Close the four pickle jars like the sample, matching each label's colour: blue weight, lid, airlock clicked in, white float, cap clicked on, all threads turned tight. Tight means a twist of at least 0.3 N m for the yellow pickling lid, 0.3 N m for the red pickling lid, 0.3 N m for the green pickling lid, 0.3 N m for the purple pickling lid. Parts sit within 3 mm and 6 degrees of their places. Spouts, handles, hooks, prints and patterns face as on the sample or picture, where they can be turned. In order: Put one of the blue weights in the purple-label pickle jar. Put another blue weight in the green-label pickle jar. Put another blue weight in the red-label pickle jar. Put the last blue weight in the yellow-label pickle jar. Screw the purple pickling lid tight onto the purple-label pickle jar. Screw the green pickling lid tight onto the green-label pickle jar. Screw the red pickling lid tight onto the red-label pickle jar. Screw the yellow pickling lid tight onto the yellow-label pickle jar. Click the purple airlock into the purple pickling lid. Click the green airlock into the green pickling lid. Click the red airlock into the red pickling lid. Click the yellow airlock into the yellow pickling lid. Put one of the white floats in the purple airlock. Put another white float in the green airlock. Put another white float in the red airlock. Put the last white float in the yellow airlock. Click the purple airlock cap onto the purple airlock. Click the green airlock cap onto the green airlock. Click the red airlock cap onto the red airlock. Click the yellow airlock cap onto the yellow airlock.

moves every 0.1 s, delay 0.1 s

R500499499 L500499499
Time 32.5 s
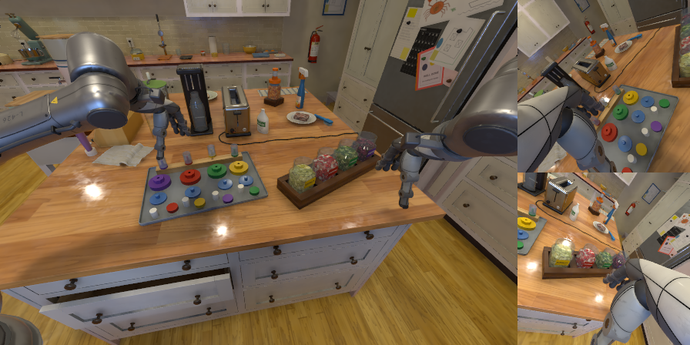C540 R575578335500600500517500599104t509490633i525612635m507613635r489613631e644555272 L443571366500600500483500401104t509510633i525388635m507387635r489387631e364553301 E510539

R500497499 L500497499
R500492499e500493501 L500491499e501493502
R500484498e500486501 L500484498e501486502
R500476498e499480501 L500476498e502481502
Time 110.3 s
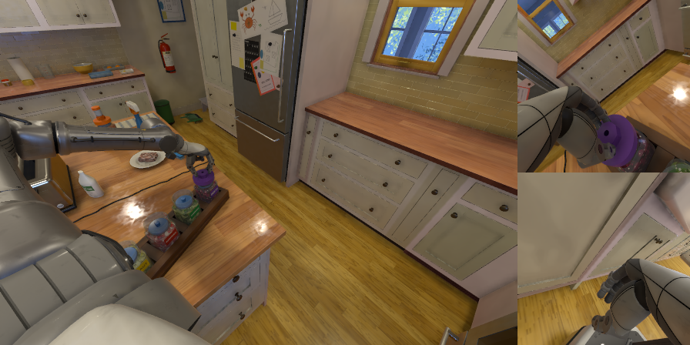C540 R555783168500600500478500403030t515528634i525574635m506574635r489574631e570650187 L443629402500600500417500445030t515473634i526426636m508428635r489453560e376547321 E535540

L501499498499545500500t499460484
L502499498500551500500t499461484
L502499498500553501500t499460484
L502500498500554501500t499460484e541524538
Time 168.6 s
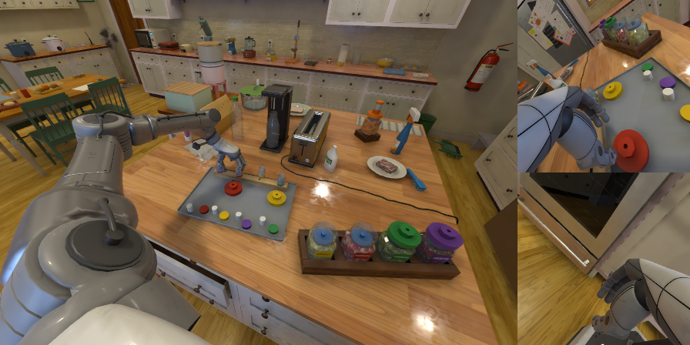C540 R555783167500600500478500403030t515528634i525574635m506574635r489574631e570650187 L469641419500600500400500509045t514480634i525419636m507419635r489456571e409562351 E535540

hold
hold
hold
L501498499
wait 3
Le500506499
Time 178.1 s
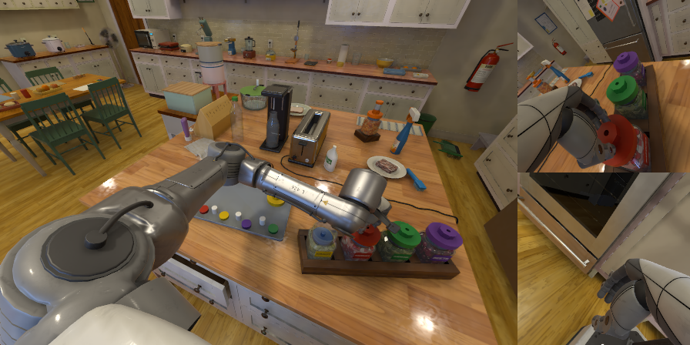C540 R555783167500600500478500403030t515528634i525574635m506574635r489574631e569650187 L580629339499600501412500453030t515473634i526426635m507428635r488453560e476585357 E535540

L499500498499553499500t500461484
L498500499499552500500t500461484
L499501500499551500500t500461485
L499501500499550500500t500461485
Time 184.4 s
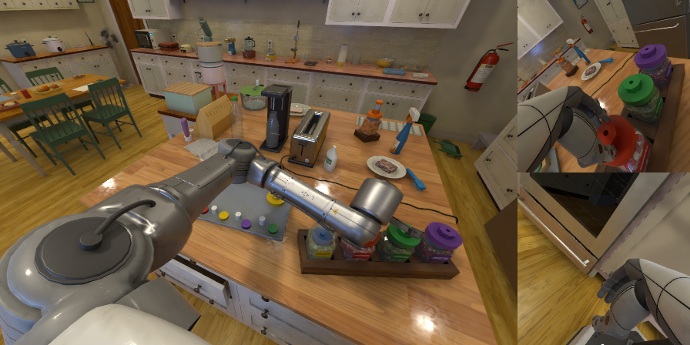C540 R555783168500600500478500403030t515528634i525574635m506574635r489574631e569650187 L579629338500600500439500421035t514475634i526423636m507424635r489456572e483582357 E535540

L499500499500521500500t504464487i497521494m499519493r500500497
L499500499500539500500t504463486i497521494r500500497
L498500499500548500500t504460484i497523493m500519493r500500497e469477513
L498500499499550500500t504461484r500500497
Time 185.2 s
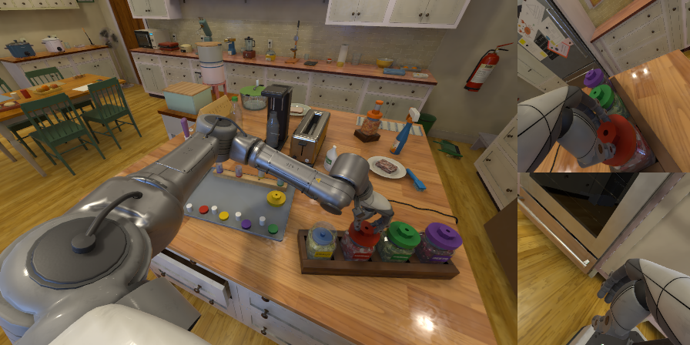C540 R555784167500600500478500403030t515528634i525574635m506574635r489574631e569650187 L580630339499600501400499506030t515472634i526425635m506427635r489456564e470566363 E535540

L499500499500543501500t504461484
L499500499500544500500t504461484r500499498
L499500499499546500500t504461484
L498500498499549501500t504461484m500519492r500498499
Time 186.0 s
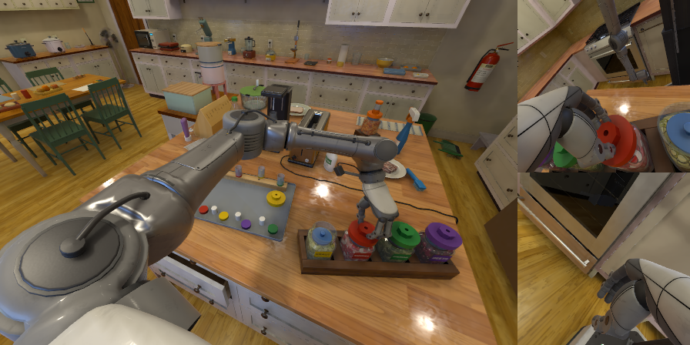C540 R554784167500600500478500402030t515528634i525574635m506574635r489574631e568650187 L580630338500600499468501595030t515473634i527426635m507427635r489453560e490563358 E535540

L498500499500516500500t504460483
L498500500500516501500t504460483
L499500499501524501500t504460483e528498487
Re502500499 L499500499501537500500t504460483
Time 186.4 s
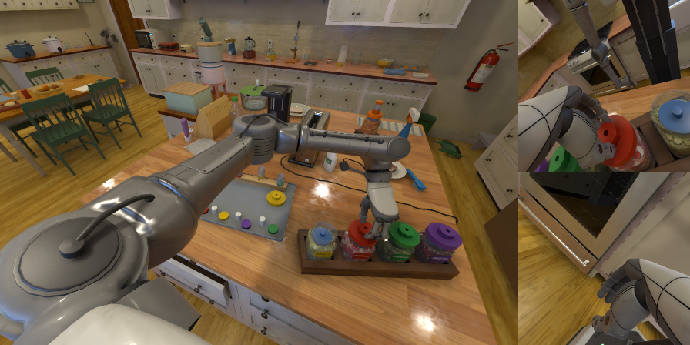C540 R555784167500600500478500403030t515528634i525574635m506574635r489574631e568650187 L580630338500600499491501600030t515473634i527426635m507427635r489453560e497564355 E535540

L499500499501546500500t504460483
L498500499501549501500t504461484
L498500499501538501500t504460484
L497499499501519501500t504460483
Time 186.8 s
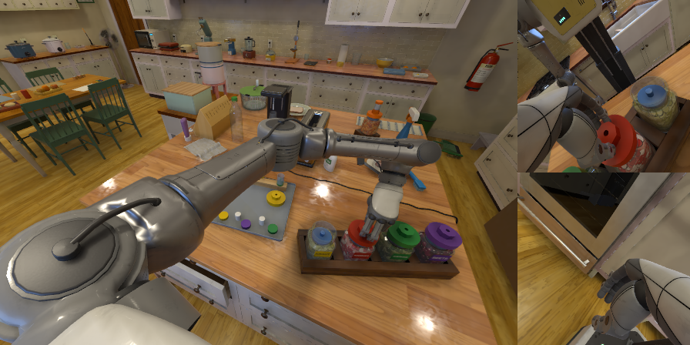C540 R554783167500600500478500402030t515528634i525574635m506574635r489574631e568650187 L580630338501600499547501588030t515473634i527426635m507427635r489453560e511564347 E535540

L497499500t504460483
Lt504460483
Lt503462485i496521493m499518493
L498499500501501500500t501481495i498510497m500509497
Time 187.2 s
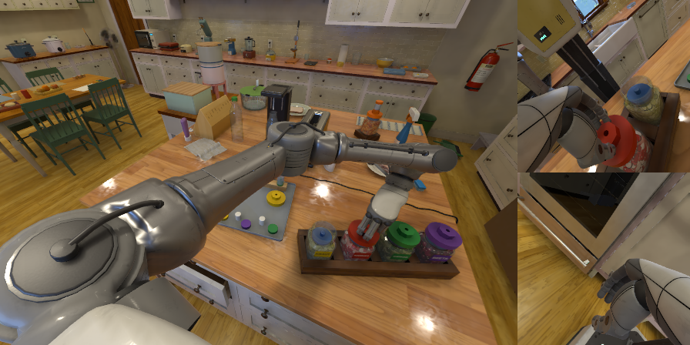C540 R554783167500600500478500403030t515528634i525574635m506574635r489574631e569650187 L580630338500600499562501579030t515473634i527426635m507427635r489453560e515564344 E535540

L498499500501502500500t500500501i501500500m501500500
Lt500501500i501499500m500499500
Lm500499500
L498498500t500499499i500499500m500499500
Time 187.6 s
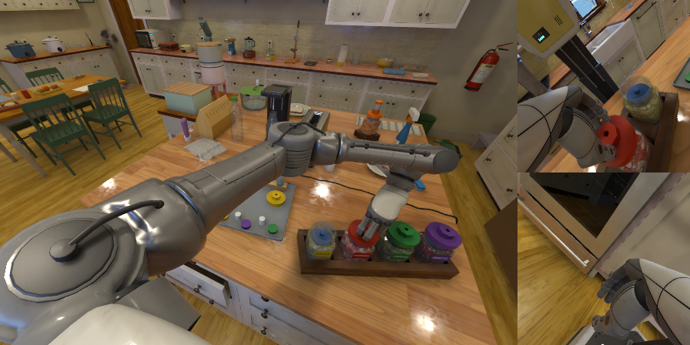C540 R555784168500600501478500403030t515528634i525574635m506574635r489574631e569650187 L580630338500600500563500578034t514476635i527425636m507426635r489453560e515564344 E535540

L498497500501498500500t500500499i500498500m500499500
L498497500501484500500t499504500i500495500m500495500r500501501e492497507
L498498500500464499500t499507500i499492500m500490500r500502505
L498499502500450499500t499507500i499493500r500503507e460501526
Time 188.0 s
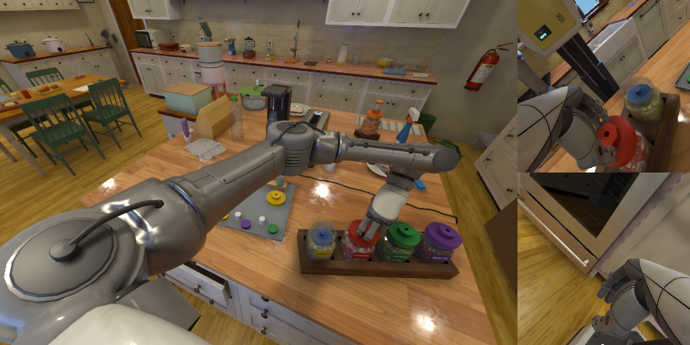C540 R554783168500600501478500403030t515528634i525574635m506574635r489574631e569650187 L580629338499600501557500582038t514478634i527423636m507424635r489453560e514563345 E535540

L497499502500445499500t499503500i499496500m500496500r500503507
L497499501499444499500r500501506e448499527
L498499500499443499500t500499500
L498499500499444499500t500499500r500500503e450490520
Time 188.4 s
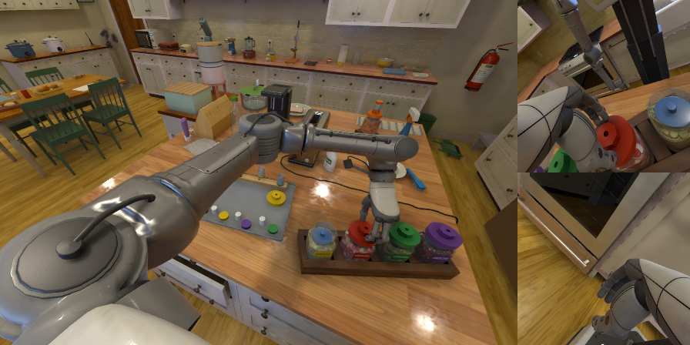C540 R555783167500600500478500402030t515528634i525574635m506574635r489574631e569650187 L580629338499600501487499599051t513483634i526416636m507416635r489457569e496563356 E535540

L498499500500445499500
L498499500500448498500
L498499498500453498500
L498499496500456498500e475516504
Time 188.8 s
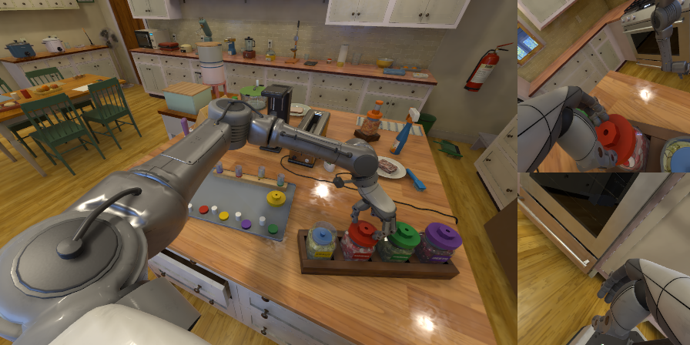C540 R555784167500600500478500403030t515528634i525574635m506574635r489574631e568650188 L580630339498600501422498562050t513483634i526416636m507416635r489457571e479556362 E535540

L499499496500454498500e477547500
L498500499500449498500
L499498500501446498500
L500498499501444498500
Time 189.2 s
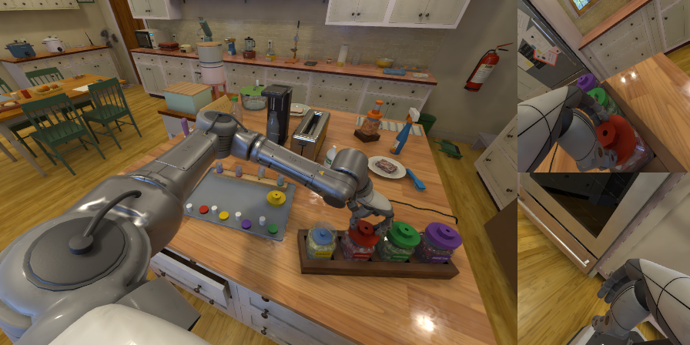C540 R555784167500600500478500402030t515528634i525574635m506574635r489574631e569650187 L579630338498600500400498502050t513482634i526416636m507416635r489457571e470568363 E535540

L501498498501444498500
L501499498501445499500e537526484
L500499498502461500500
L499499498502482500500
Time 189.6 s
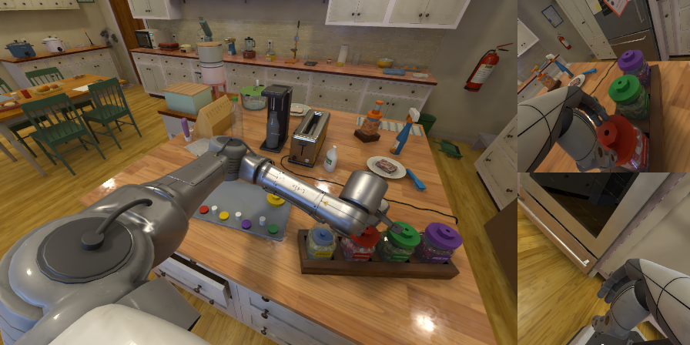C540 R555784168500600500478500403030t515528634i525574635m506574635r489574631e569650188 L579630339500600499427499432050t513482634i526416636m507416635r489457571e479582358 E535540

hold
L498499500
Lt500499500i500501500m500501500
Lt501496500i500505500m500505500
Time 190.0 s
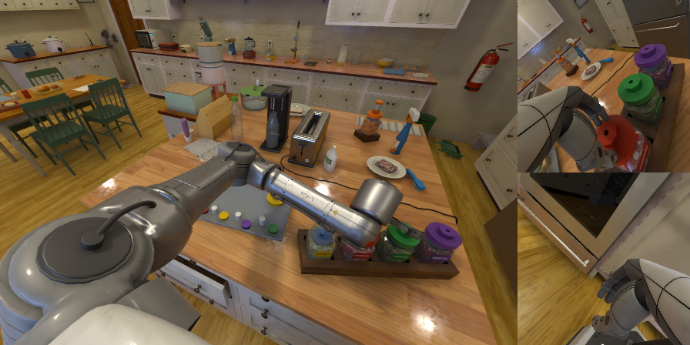C540 R555784168500600500478500402030t515528634i525574635m506574635r489574631e569650187 L579629338500600500439500421050t513482634i526416636m507416635r489457571e483583356 E535540

L499501499500501500500t501495500m500505500
L499501499i500506500m500505500
Lt501496500i500506500m500505500
Lt501496500i500506500m500505500
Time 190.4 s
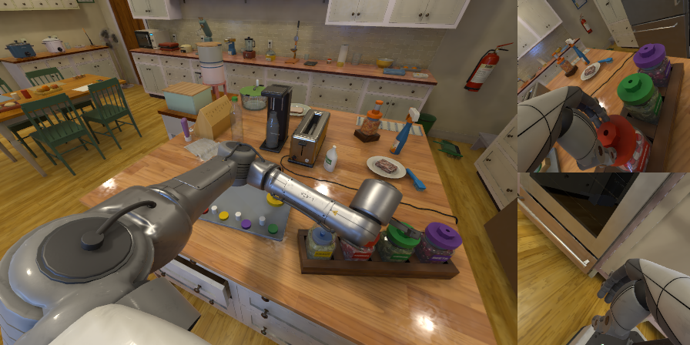C540 R555784168500600500478500403030t515528634i525574635m506574635r489574631e569650187 L579630338500600500438500422041t514478634i526421636m507422635r489457571e482583356 E535540

Li500501500m500505500
Lt501496500m500500499
Li499505499m500503499
Lt501481495i498513497m500510496r500500498
L499499499500501500500t503469490i498519495m499517494r500500497
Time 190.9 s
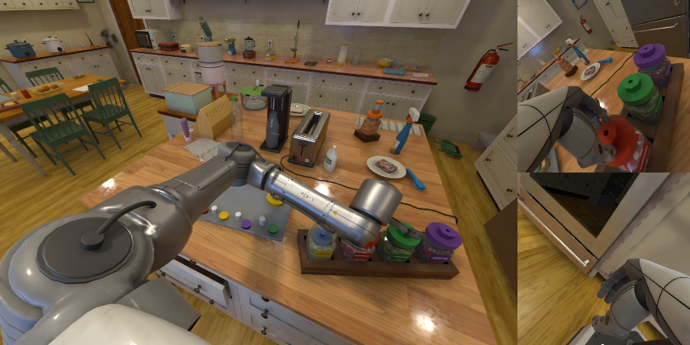C540 R555784168500600500478500403030t515528634i525574635m506574635r489574631e569650187 L579630338500600500438500422034t514474634i526424636m507424635r489457571e482583356 E535540

L499500499500515500500t504462485i497523493m499520492r500500497
L499500499500534500500t504462485r500500497
L498500499499546500500t504461484i497524492m500520492r500500497e469478514
L498500499499549500500t504461484r500500497
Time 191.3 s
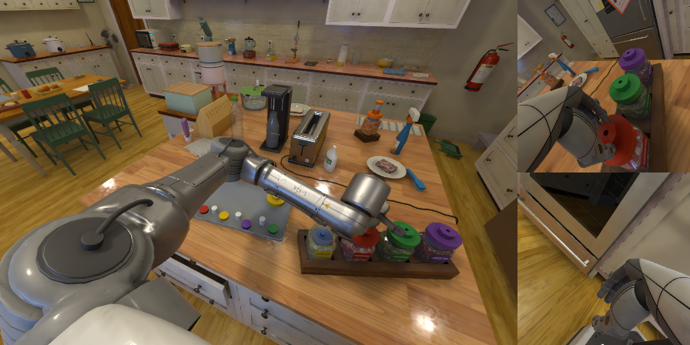C540 R555784168500600500478500403030t515528634i525574635m506574635r489574631e569650187 L579630339499600501417500444030t515472634i526425636m506427635r489457567e478581358 E535540

L499500499499549500500t504461484r500500497
L499501499499549500500t504461484r500499497
L499501499499548500500t504461484r500499497
L499501499499546500500t504461484r500499497
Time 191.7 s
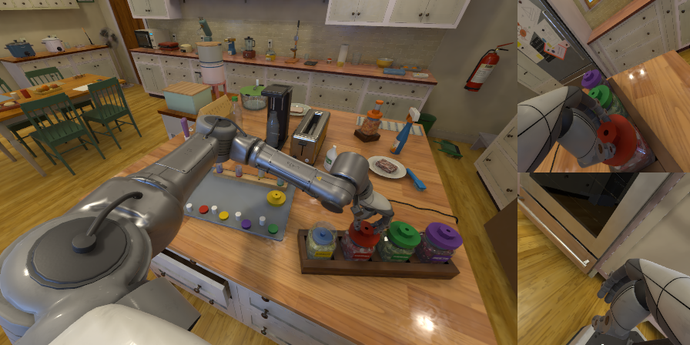C540 R555783167500600500478500402030t515528634i525574635m506574635r489574631e569650187 L580630339499600501400499510030t515472634i527425636m507427635r489456564e470568363 E535540

L499501500500544500500t504461483r500499498
L499501499500544501500t504461483
L498500498500545501500t504461484r500498499
L498500498499548501500t504461484
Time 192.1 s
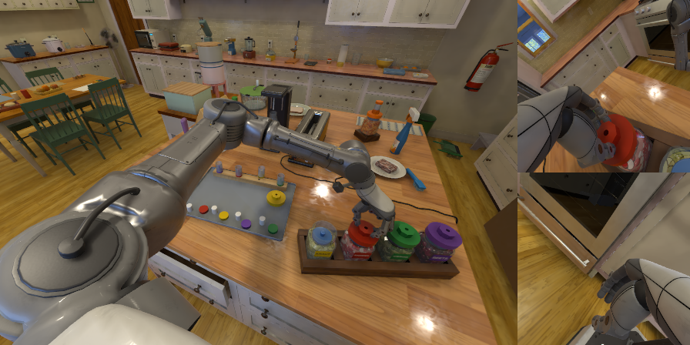C540 R555783168500600501478500403030t515528634i525574635m506574635r489574631e569650187 L580630339500600501425499567030t515472634i527425636m507427635r489455561e477558363 E535540

L498500498499549501500t504461484
L498500498499550501500t504461483
L498500498500550501500t504461483e551505477
L499500498501550501500t504460483
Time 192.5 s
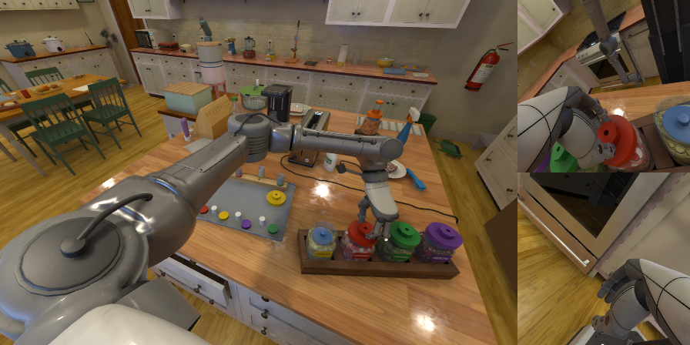C540 R555783167500600500478500402030t515528634i525574635m506574635r489574631e569650187 L580630338500600499484501599030t515473634i527426636m507427635r489453560e492564357 E535540

L498500498501545501500t504460483
L498500499501537501500t504460483e538499477
Re502500499 L497500499501529501500t504460483
L497499500501525501500t504460483
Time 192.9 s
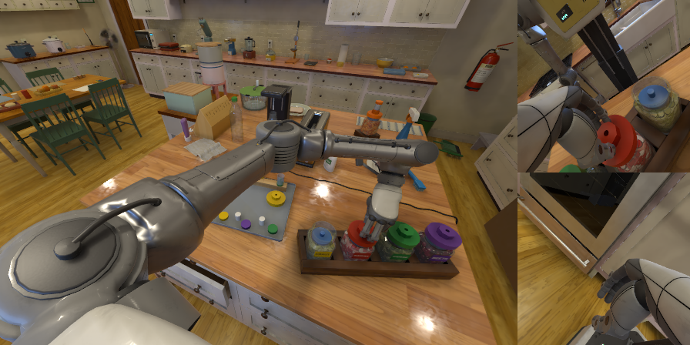C540 R554784167500600501478500403030t515528634i525574635m506574635r489574631e568650188 L580631338500600499541501591030t515473634i526426635m507428635r489453560e508565349 E535540

L497499500501522501500t504460483
L497499500501520500500t504460483e515495489
L497499500501515500500t504460483m500517493
L496499501502509500500t504460483m500516493
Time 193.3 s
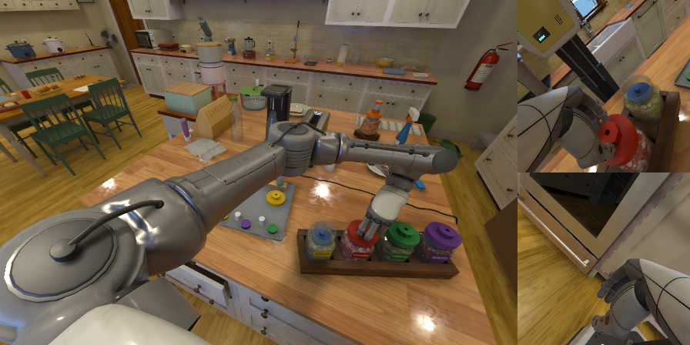C540 R554784168500600501478500402030t515528634i525574635m506574635r489574631e568650187 L580630338500600499564501576029t515473634i526425636m506430635r489453560e515564344 E535540

Lt503460484m500515494
Lt503460484
Lt503460483
L496499501501503501500t501476493i499514497m501508497e505496496
L496499501501504501500t500498500i500501500m500501500e507493495
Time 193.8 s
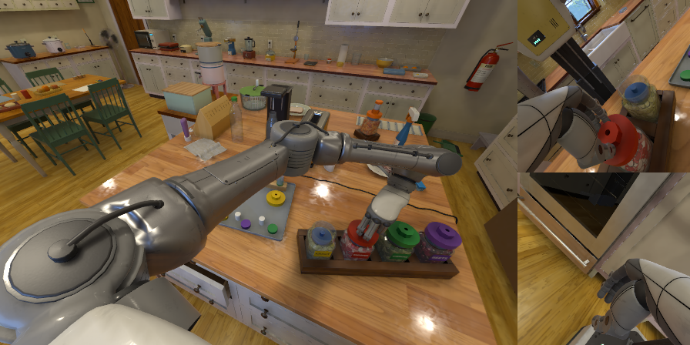C540 R554784168500600500478500402030t515528634i525574635m506574635r489574631e568650187 L580630338500600499567500574030t515473634i525425636m505430635r489453560e516563344 E535540

Re500500500 L496498501501504500500t500501500i500499500m500499500e506494496
Lm500499500
L497499502i500499500m500499500
Lt500499500i500499500m500499500
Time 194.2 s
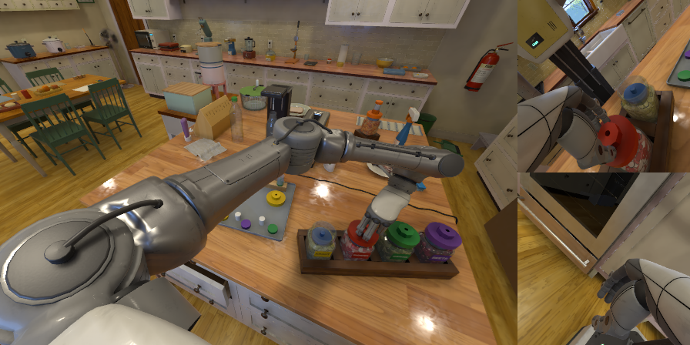C540 R554784168500600500478500402030t515528634i525574635m506574635r489574631e568650187 L580630338500600499569501572035t514477634i525424636m505429635r489453560e517561343 E535540

L498495502t500502499i500495499m500496499
L497485502t499506499i500493499m501490499r500502505e503486500
L494476507501494500500t499505500i500495500m502489500r500501506
L489472517501482500500t500502500i500499500m502493500r500501506
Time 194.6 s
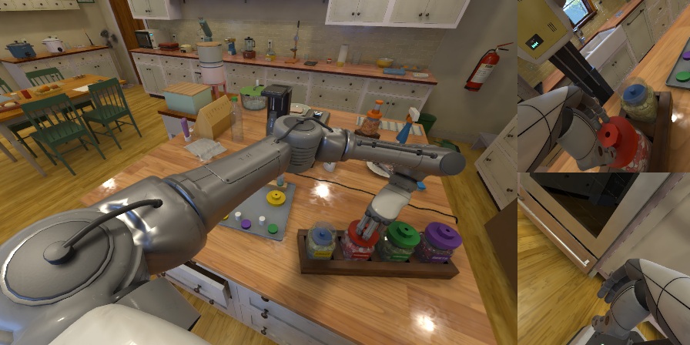C540 R554784167500600500478500402030t515528634i525574635m506574635r489574631e568650187 L580628338500600500570500572041t514479633i525419635m505424634r489454561e517559343 E535540

L482476528500471500500t500499501m501499501r500501506
L478483537499465500500t500498500e463491525
L476490541499463500500i500501500r500501503e460493524
L477493542500464499500t500499500m500501500e458499522
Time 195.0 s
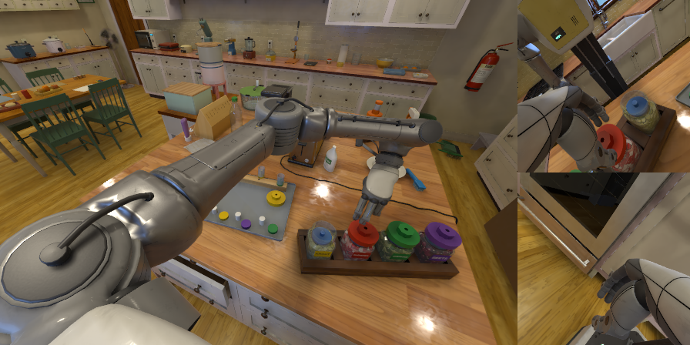C540 R555784168500600500478500402030t515528634i525574635m506574635r489574631e568650187 L574619348499600500541500591047t513481634i525418635m507418635r489456570e506552352 E535540

L481494533500471499500r500501501e464502517
L489496517500484500500e481502508
L496498504
hold
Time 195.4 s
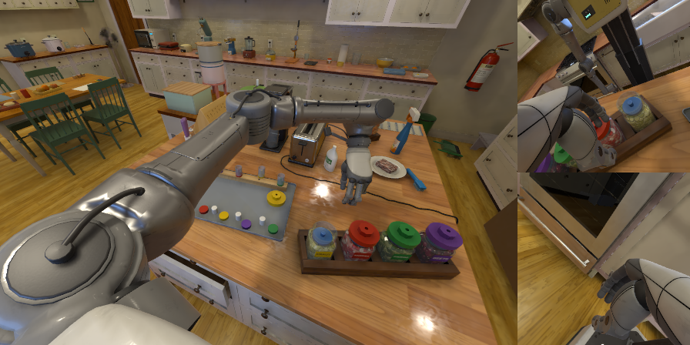C540 R555783167500600500478500402030t515528634i525574635m506574635r489574631e569650187 L567617361500600500502500600045t514480634i525419635m507419635r489457571e493552358 E535540

hold
hold
hold
B494506502
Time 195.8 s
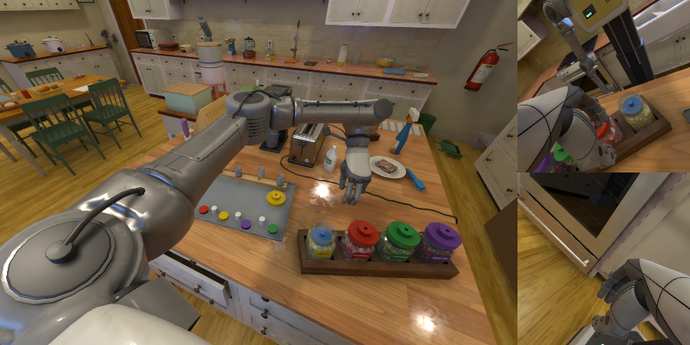C540 R555784167500600500478500403030t515528634i525574635m506574635r489574631e568650187 L567617362499600500502500600045t514480634i525419635m507419635r489457571e492552358 E535540

B484517506
L496498498 B474528509
B470532510
B472530509
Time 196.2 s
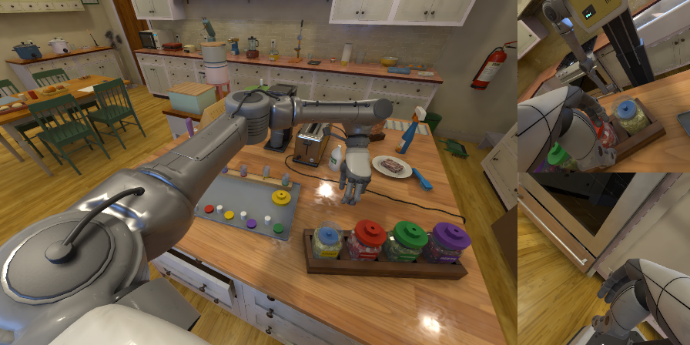C540 R552784167499600500478500402030t515528634i525574635m506574635r489574631e565650187 L566617361499600500502500600045t514480634i525419635m507419635r489457571e488552358 E535540

B481521506
hold
hold
hold
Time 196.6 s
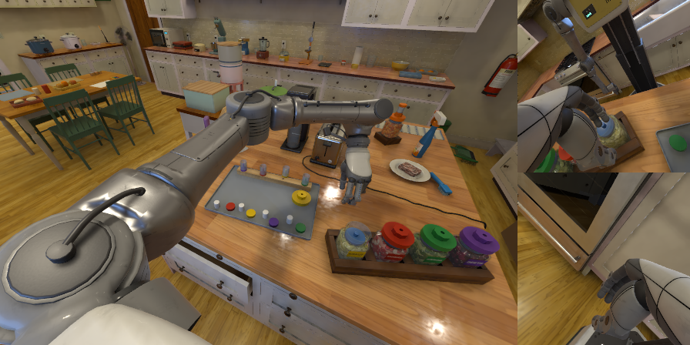C540 R558783168501600500478501403030t515528634i525574635m506574635r489574631e572650188 L569616362500600500502500600045t514480634i525419635m507419635r489457571e497552359 E535540

hold
hold
hold
hold
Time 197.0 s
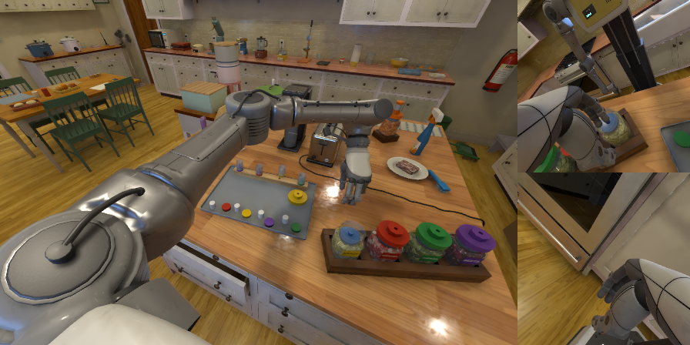C540 R554784167499600500478500402030t515528634i525574635m506574635r489574631e567650187 L567617361499600500502500600045t514480634i525419635m507419635r489457571e491552358 E535540

hold
hold
hold
L490508514500485500500
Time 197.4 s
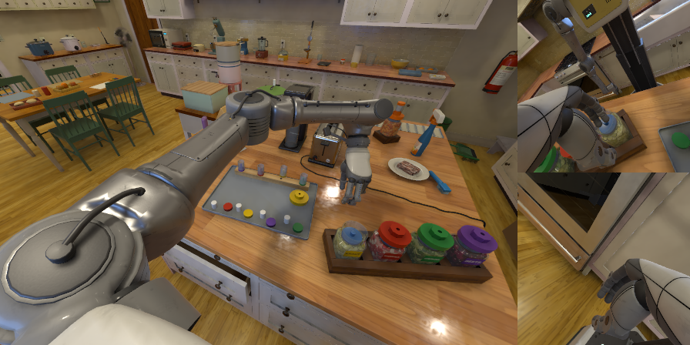C540 R555784167500600500478500402030t515528634i525574635m506574635r489574631e568650187 L567617362499600500502500600045t514480634i525419635m507419635r489457571e492552358 E535540

L481516530500471500500
L475522541500463499500e460510513
L476522542500463499500e461507510
L478522540501462499500e462507509
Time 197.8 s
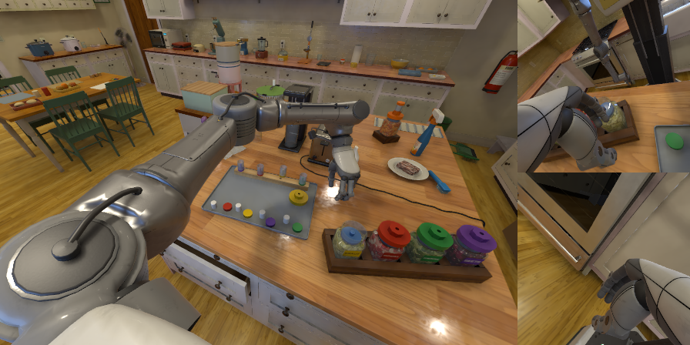C540 R555784167500600500478500403030t515528634i525574635m506574635r489574631e569650187 L562622371499600500471500596045t514480634i525419635m507419635r489457571e482554362 E535540

L479522539501462499500e464507507
L478522538501462499500
L478522539501463499500
L479521538501465499500
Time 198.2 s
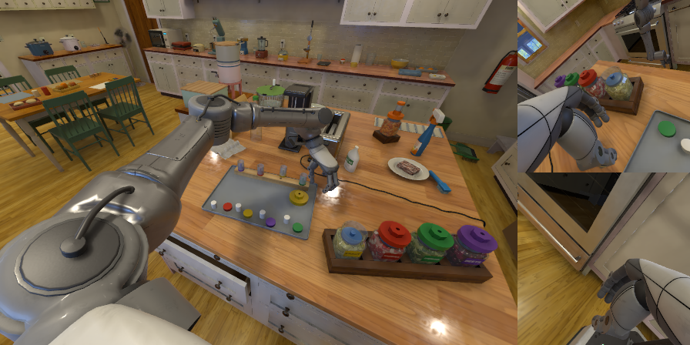C540 R555784167500600500478500402030t515528634i525574635m506574635r489574631e569650187 L554632388499600500426500568045t514480634i525419635m507419635r489457571e467557364 E535540

L480520536500468500500
L484516528501480500500e491505500
L488512520501492499500e501506500
L494505510e504505500
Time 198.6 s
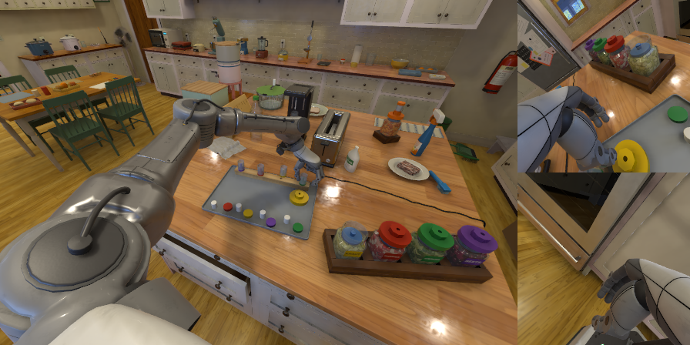C540 R555784167500600500478500402030t515528634i525574635m506574635r489574631e569650187 L546640402499600499405500532045t514480634i525419635m507419635r489457571e459559364 E535540

L498501503e504503500
Le503502500
hold
hold
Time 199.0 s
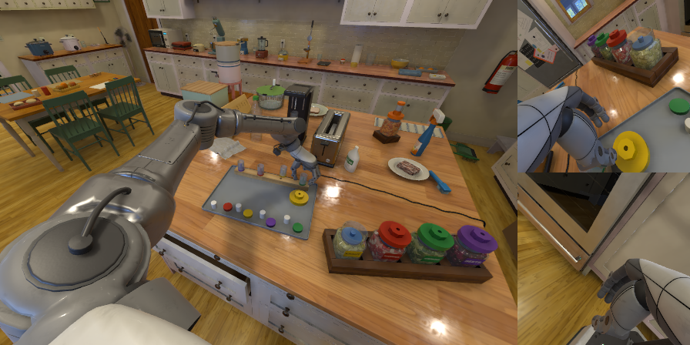C540 R555784167500600500478500402030t515528634i525574635m506574635r489574631e568650187 L545642405500600500405501531045t514480634i525419635m507419635r489457571e459560364 E535540

hold
Le498513499
Le493525497
Le493533496
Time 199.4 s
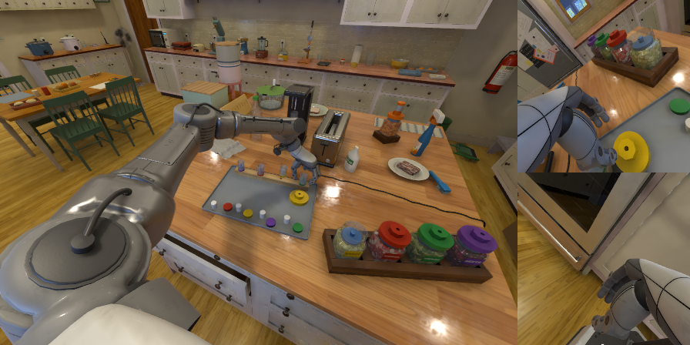C540 R555784167500600500478500402030t515528634i525574635m506574635r489574631e568650187 L545641405500600500405500531045t514480634i525419635m507419635r489457571e458561364 E535540

Le495534494
Le498534493
Le502534492
Le505534491
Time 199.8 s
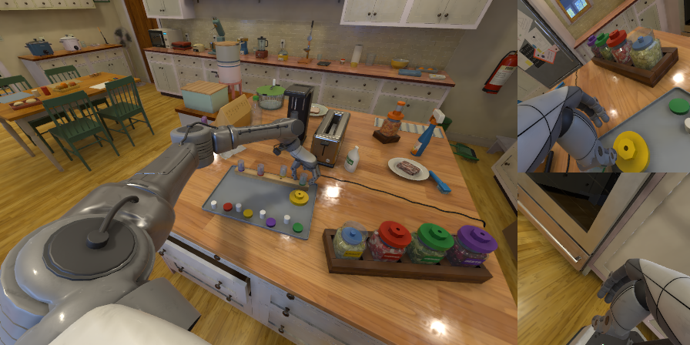C540 R555784167500600500478500402030t515528634i525574635m506574635r489574631e569650187 L545641405500600500405501531045t514480634i525419635m507419635r489457571e455574362 E535540

Le508534490
Le511533489
L501499498e515532487
Le518531486
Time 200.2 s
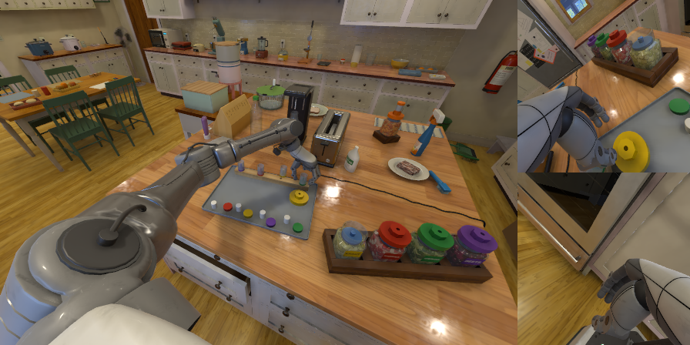C540 R555784167500600500478500402030t515528634i525574635m506574635r489574631e569650187 L545642405501600500405501531045t514480634i525419635m507419635r489457571e457588358 E535540

L500499499e516522489
Le509510495
hold
hold
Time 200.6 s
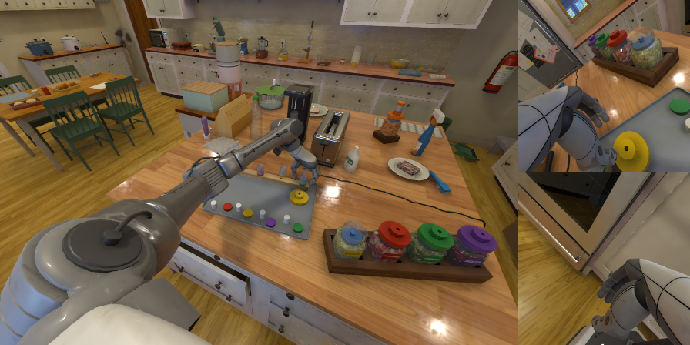C540 R555783167500600500478500402030t515528634i525574635m506574635r489574631e569650187 L545641405501600500405501531045t514480634i525419635m507419635r489457571e461597354 E535540

hold
L498520499500498501500
L497539500500497501500
L496547499500497501500
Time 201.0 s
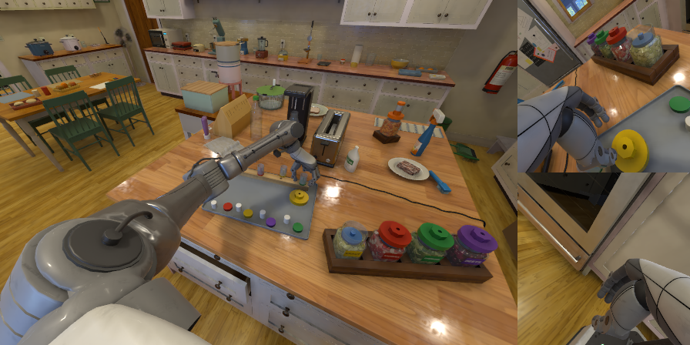C540 R555783167500600500478500402030t515528634i525574635m506574635r489574631e569650187 L544646405500600500405500530045t514480634i525419635m507419635r489457571e462598354 E535540

L498538500
L499528499501499500500
L499519499
L500509498
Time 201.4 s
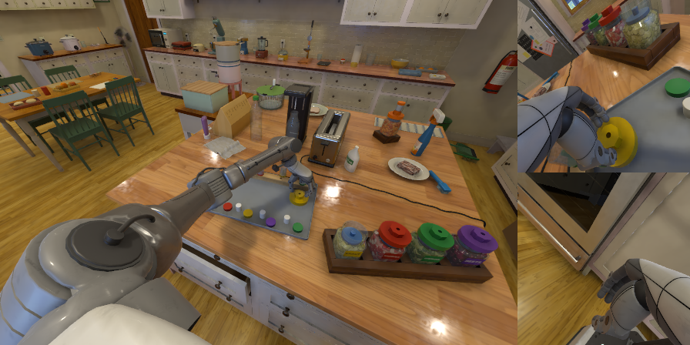C540 R555783167500600500478500402030t515528634i525574635m506574635r489574631e569650186 L544661405499600500404499528045t514480634i525419635m507419635r489457571e464603350 E535540

hold
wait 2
L499499499t500499500i500501500m500502500
Lt501495500i500504500m500505500
Lm500505500
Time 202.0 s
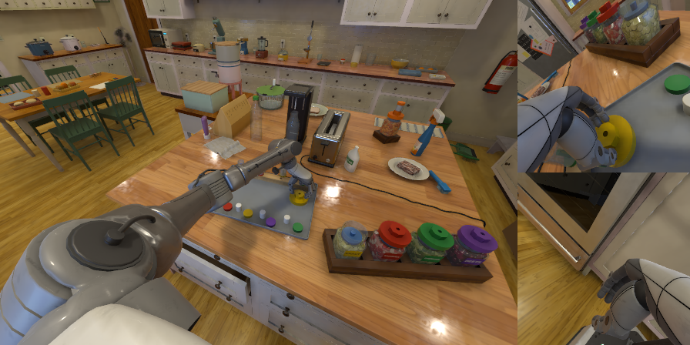C540 R555783167500600500478500403030t515528634i525574635m506574635r489574631e569650187 L544663405499600500404499528045t514480634i525419635m507419635r489457571e464604350 E535540

Li500504500m500505500
Lt501496500i500504500m500505500
Lt500501500i500504500m500501500
Li500501500
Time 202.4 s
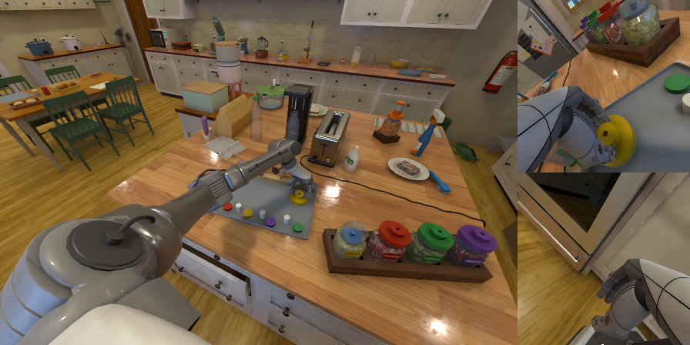C540 R555783167500600500478500403030t515528634i525574635m506574635r489574631e569650187 L544663405499600500404499528035t514476634i525424635m507425636r489457571e464604350 E535540

Lt501485497i499506499m499508498r500499499
Lt503469491i499512497m499515495r500500497
Lt503469490i499513496m499515494
L500497499t503470490i499515496m500515494r500500497
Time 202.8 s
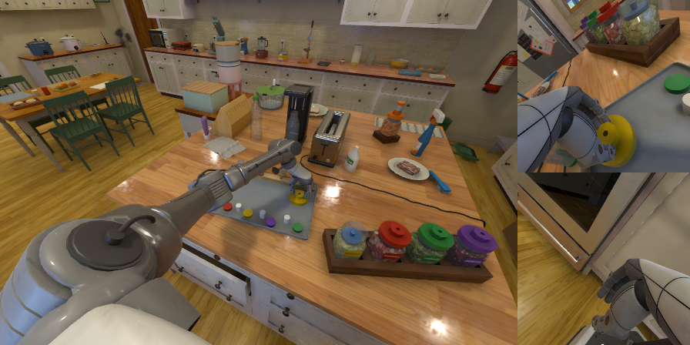C540 R555783167500600500478500402030t515528634i525574635m506574635r489574631e569650187 L544663405499600500404499528032t515473634i526425635m506426635r489457569e464604350 E535540

L500488499t503471491i498515496r500500497
L499475499500499500500t502471491r500500497
L499460499500492500500t502471491r500500497
L501449496500483500500t502471490r500499497
